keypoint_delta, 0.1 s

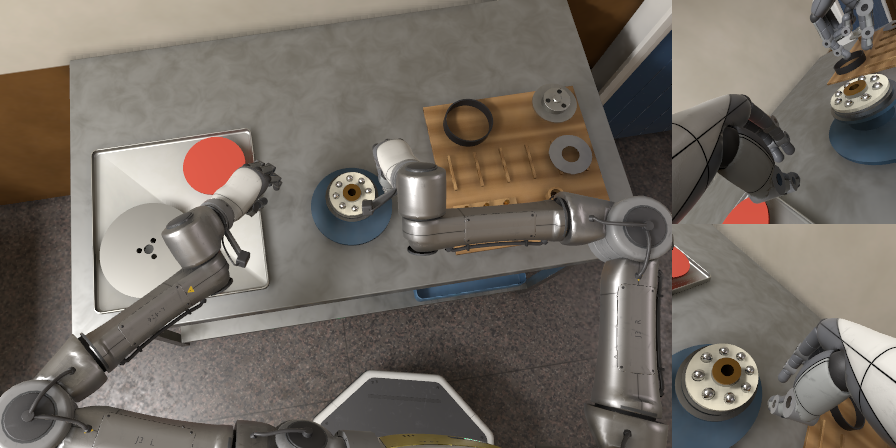R 81 1002 405, 0 100 0, -24 0 97, 9, tips 16 32 135, 17 69 135, 7 46 79, -11 44 71. L -154 1024 384, 18 94 29, -49 34 -80, 22, tips 15 -32 134, 25 -70 136, 6 -69 136, -11 -70 131. Base. Camera 1138, -1 95 30, 100 2 0

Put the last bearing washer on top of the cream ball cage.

R511499504500500499500500499t501500500i500500500m500501501r500500500 L500501500t500500500i500501500m500500500r500500500 B500500500
